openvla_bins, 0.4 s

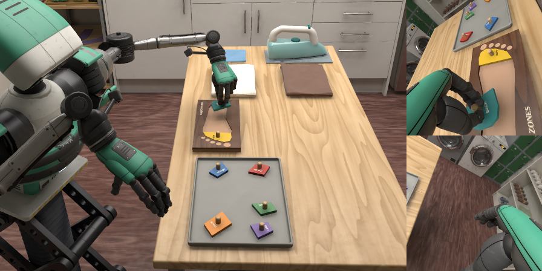R -126 123 950, 3 84 54, 92 19 -34, 96, tips 15 -12 123, 21 106 124, 4 106 125, -13 107 122, -28 104 102. L 65 -128 1715, 3 86 52, -38 -47 80, 6, tips 15 -35 124, 24 -54 126, 6 -57 125, -10 -43 56, -22 -42 51. Base. Camera 899, -3 -84 -54

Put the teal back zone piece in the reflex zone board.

128 128 128 128 128 128 255 128 128 128 128 128 128 128 128 128 128 128 128 128 128 128 122 121 160 130 166 153 0 128 128 128 128 128 128 128 128 128 128 128 128 128 128 128 128 128 128
